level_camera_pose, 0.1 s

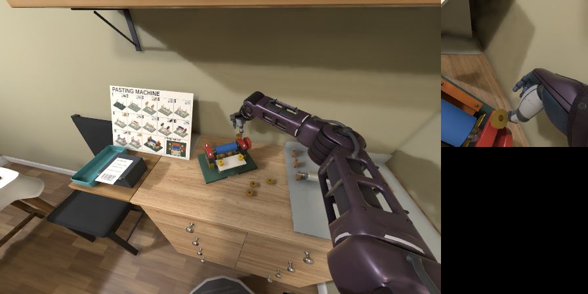R 76 410 558, -1 100 0, -29 0 96, 27, tips 3 11 103, 12 65 105, 5 36 62, -8 34 55, -18 33 50. Base. Camera 525, 0 68 73, 100 0 0
R519602389499600500471500596027t500500500i500500500m500500500r500500500l500500500 B500500500

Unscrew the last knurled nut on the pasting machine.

R516602387499600500474500597020t509507501
